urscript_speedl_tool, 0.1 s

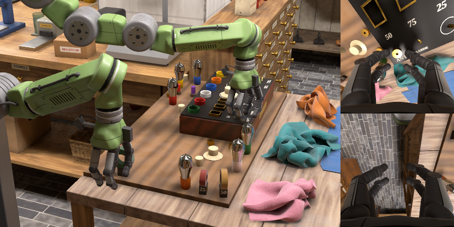R -136 669 1074, 0 100 0, 38 0 92, 40, tips 18 -28 146, 18 28 146, -18 28 146, -18 -28 146. L 227 715 1502, 4 100 -5, 76 0 65, 31, tips 18 24 146, 18 -24 146, -18 -23 146, -18 23 146. Base. Camera 821, 0 43 90, 100 0 0

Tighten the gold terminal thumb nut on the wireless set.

speedl(in_tool([0.000, 0.000, 0.000, 0.00, 0.00, 0.00]), a=5) # right
rq_move(174) # right
set_thumb([0.000, 0.000, 0.000]) # right
set_index([0.000, 0.000, 0.000]) # right
set_middle([0.000, 0.000, 0.000]) # right
set_ring([0.000, 0.000, 0.000]) # right
speedl(in_tool([0.004, 0.038, 0.001, -0.13, 0.01, -1.98]), a=5) # left
rq_move(192) # left
set_thumb([0.000, 0.000, 0.000]) # left
set_index([0.000, 0.000, 0.000]) # left
set_middle([0.000, 0.000, 0.000]) # left
set_ring([0.000, 0.000, 0.000]) # left
set_base([0.000, 0.000, 0.00])
